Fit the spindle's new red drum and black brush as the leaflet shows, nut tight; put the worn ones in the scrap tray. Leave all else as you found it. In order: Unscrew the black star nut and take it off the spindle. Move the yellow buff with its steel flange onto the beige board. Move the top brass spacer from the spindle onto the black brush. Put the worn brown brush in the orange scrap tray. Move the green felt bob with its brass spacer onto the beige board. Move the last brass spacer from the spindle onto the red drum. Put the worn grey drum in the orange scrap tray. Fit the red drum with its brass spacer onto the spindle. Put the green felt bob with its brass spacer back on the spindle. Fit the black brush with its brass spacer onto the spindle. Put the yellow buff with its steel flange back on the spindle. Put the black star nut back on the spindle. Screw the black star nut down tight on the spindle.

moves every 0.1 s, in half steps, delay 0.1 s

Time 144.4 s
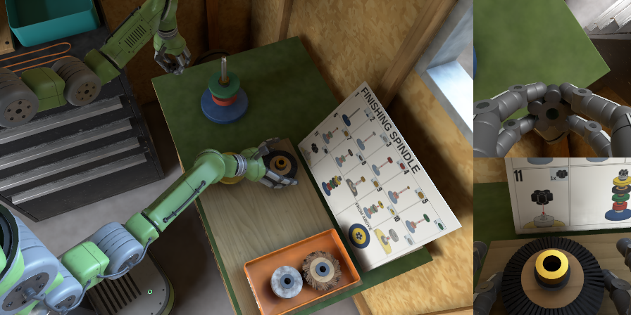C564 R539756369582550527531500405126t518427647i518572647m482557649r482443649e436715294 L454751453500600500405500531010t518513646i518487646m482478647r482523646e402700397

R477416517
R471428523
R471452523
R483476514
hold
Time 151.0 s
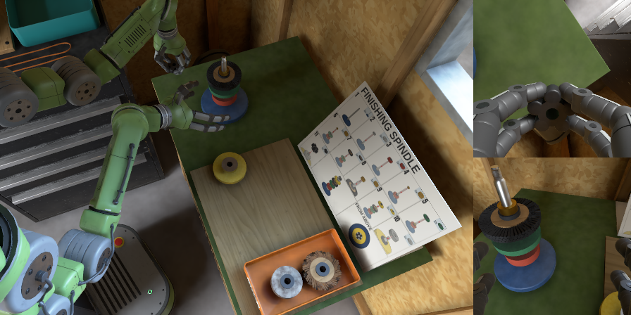C564 R485727391569550553561500420126t518429647i518571647m482570647r482430647e421711285 L454751453500600500405500531010t519513645i518487646m482478647r482523646e402700397

R511560380499516498500
R511560384499516498500
R510554394500516500500
R508542415500512500500
R505528442499508498500
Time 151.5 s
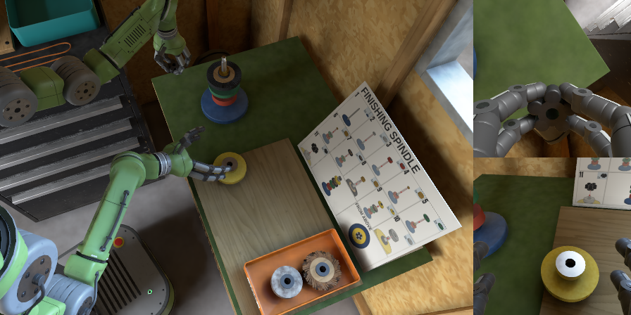C564 R488741364574550544551501414126t518429647i518571647m482570647r482430647e415713263 L454751453500600500405500531010t519513645i518487646m482478647r482523646e402699397

R502514471
hold
hold
hold
hold
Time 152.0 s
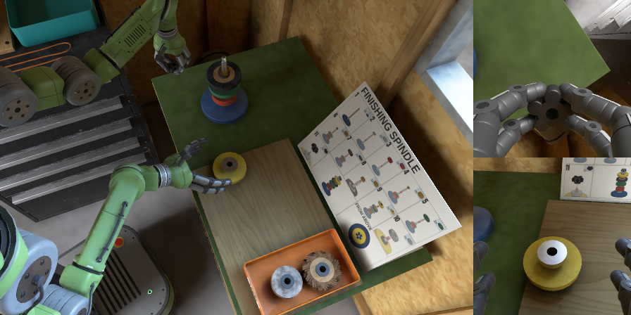C564 R488743360576550542549500413126t518429647i518571647m482570647r482430647e414713261 L454751453500600500405500531010t519513645i518487646m482478647r482523646e402699397

R508510502
R519524510
R530540517
R537548521
R539550522
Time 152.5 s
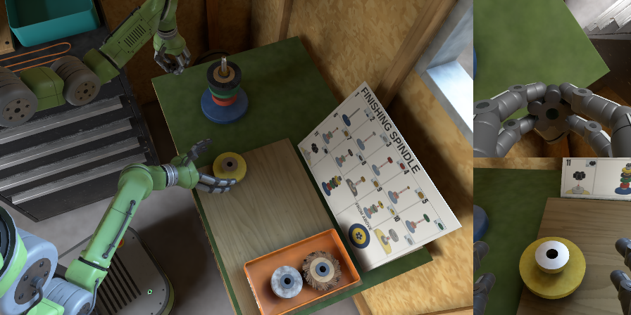C564 R494750363576550542549500413126t518429647i518571647m482570647r482430647e415716266 L454751453500600500405500531010t519513645i518487646m482478647r482523646e402699397

R536548519
R528536514
R519524510
R509512504
hold
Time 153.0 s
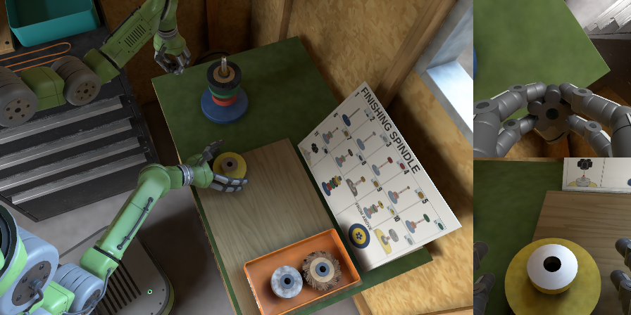C564 R501759367576550542549500413126t518429647i518571647m482570647r482430647e418718272 L454751453500600500405500531010t519513645i518487646m482478647r482523646e402699397

hold
hold
Rm500493501r500506501
Rm500486503r500514503
Rm500486503r500514503
Rm500487502r500512502
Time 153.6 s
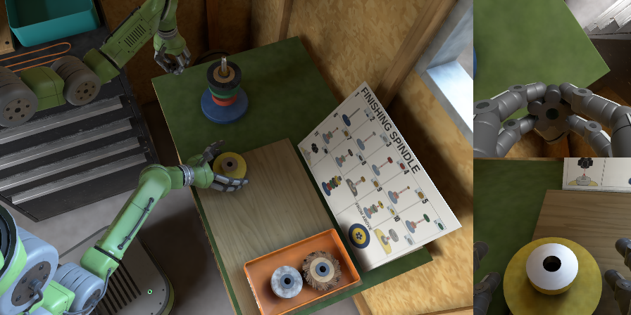C564 R501759367576550542549500413126t518429647i518571647m482559649r482440649e418718273 L454751453500600500405500531010t519513645i518487646m482478647r482523646e402699397

Rm500491500r500509500
Rm500493500r500507500
Rm500491500r500508500
Rm500488500r500511500
Rr500512500
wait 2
Lt499489495m501530486r501474489
Lm501530486r501474489
Lm501530486r501474489
R497498499 Li501512496m501530486r501474490
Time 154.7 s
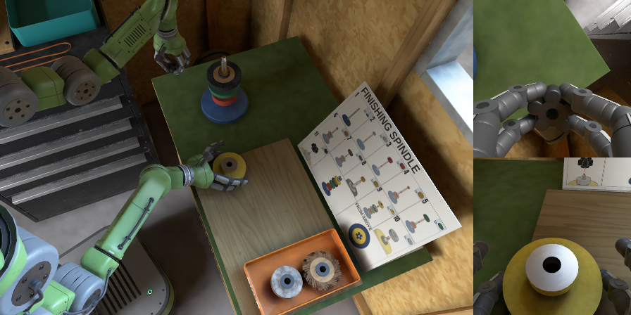C564 R501759367576550542549500413126t518429647i518571647m482554649r482446649e418718273 L454751453500600500405500531010t518513645i518487646m482478647r482523646e402699397

hold
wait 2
R499474498
R498450501
R498424513
R497414523
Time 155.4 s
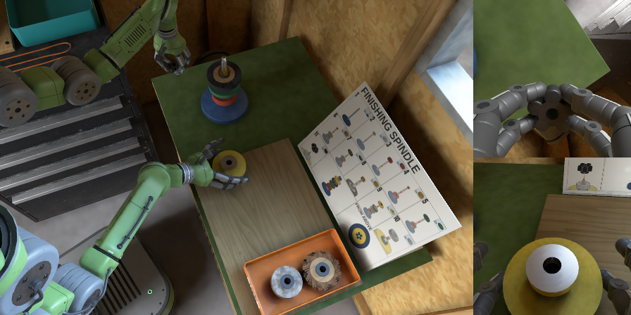C564 R501753368576550542549500413126t518429647i518571647m482554649r482446649e418716273 L454751453500600500405500531010t518513645i518487646m482478647r482523646e402699397

R495422532
R495448532
R497476520
R499490507
hold
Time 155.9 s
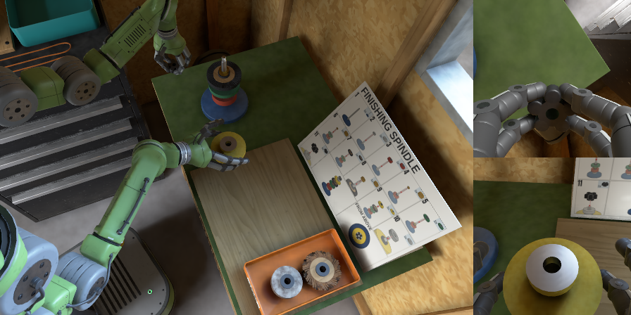C564 R500740375576550542549500413126t518429647i518571647m482554649r482446649e420714278 L454751453500600500405500531010t518513645i518487646m482478647r482523646e402699397

hold
hold
hold
R498482508500498500500
R497462523500496500500
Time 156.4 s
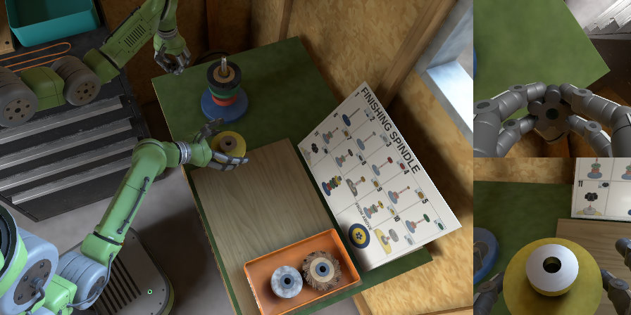C564 R500740375576550542549500413126t518429647i518571647m482554649r482446649e420714278 L454751453500600500405500531010t518513645i518487646m482478647r482523646e402699397

R496432541500494500500
R493412554501490502500
R494396563501488502500
R494392567500488500500
R492394576500486500500
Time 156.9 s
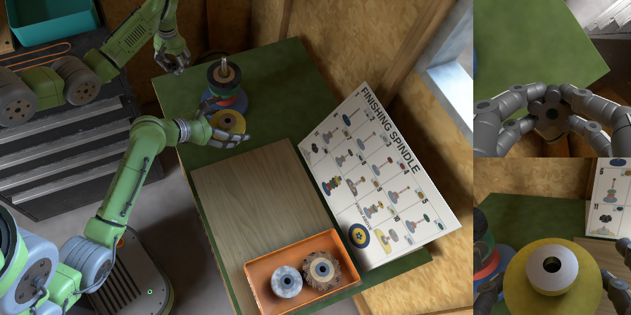C564 R499720388572550548555500417126t518429647i518571647m482554649r482446649e425707291 L454751453500600500405500531010t518513645i518487646m482478647r482523646e402699397

R491400583500486500500
R489420595500486500500
R489438607502486499500
R489464612502486499500
R489482604503488501500
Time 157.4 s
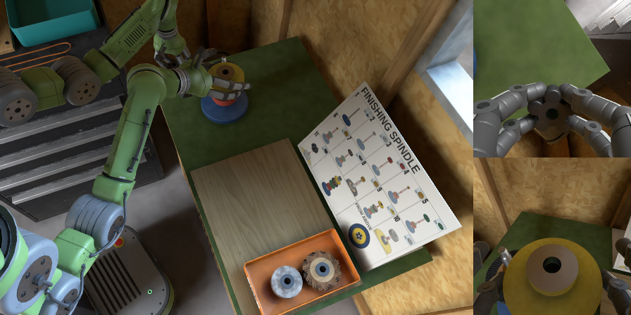C564 R498701410567550555564499423126t518429647i518571647m482554649r482446649e431698308 L454751453500600500405500531010t518513645i518487646m482478647r482523646e402699397

R490496581501492502500
R492496552500494500500
R497498523502496499500
hold
hold
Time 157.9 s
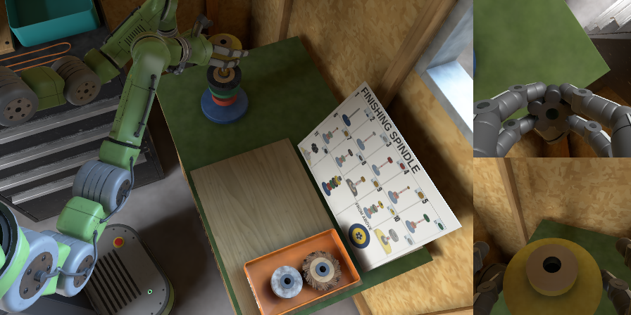C564 R496699429563550559568500427126t518429647i518571647m482554649r482446649e434691322 L454751453500600500405500531010t518513645i518487646m482478647r482523646e402699397

R500496496
R499500498
R499508498
R498518497
R500526496
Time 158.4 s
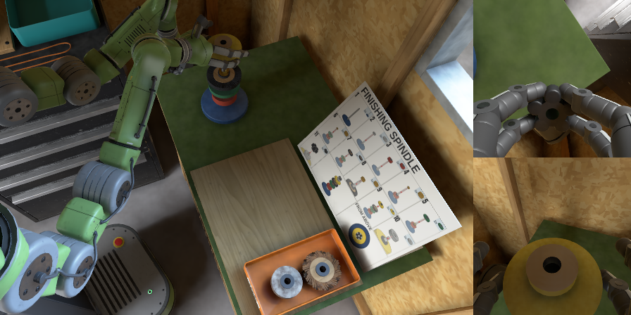C564 R496700429563550559569500427126t518429647i518571647m482554649r482446649e433692321 L454751453500600500405500531010t518513645i518487646m482478647r482523646e402699397

R500528496
R500530496
R500532496
R500532496
R498530497
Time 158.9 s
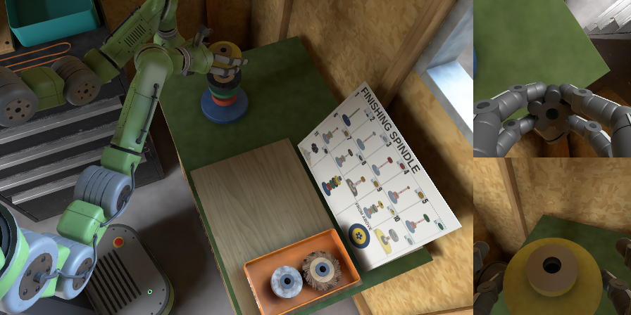C564 R496707429563550559569500427126t518429647i518571647m482555649r482446649e433695320 L454751453500600500405500531010t518513645i518487646m482478647r482523646e402699397

R498528497
R498526497
R498522497
R500518496
hold
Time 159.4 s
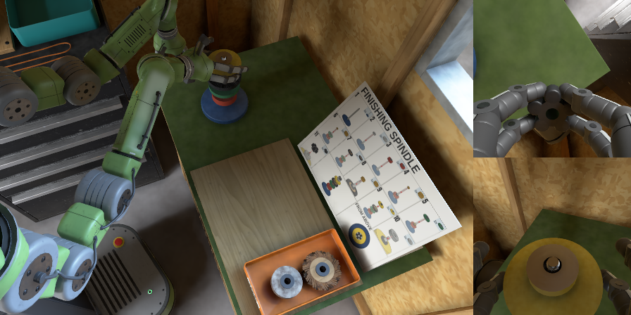C564 R496716429563550559569500427126t518429647i518571647m482555649r482446649e433698319 L454751453500600500405500531010t518513645i518487646m482478647r482523646e402699397

hold
R498498497
hold
Rt500505500i500497500m500507500r500493500
Rm500508500r500491500
Ri500496500m500510499r500490499
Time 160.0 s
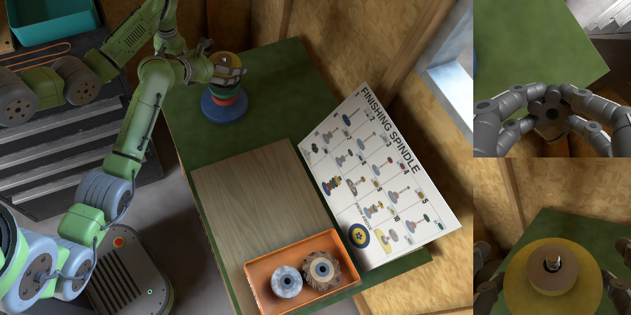C564 R496716429563550559569500427119t518433647i518569647m482559649r482441649e433698319 L454751453500600500405500531010t518513645i518487646m482478647r482523646e402699397

R501500497m500510498r500491498
Rm500505499r500495499
Rm500501499r500498499 Lt500490496i500513495
hold
hold
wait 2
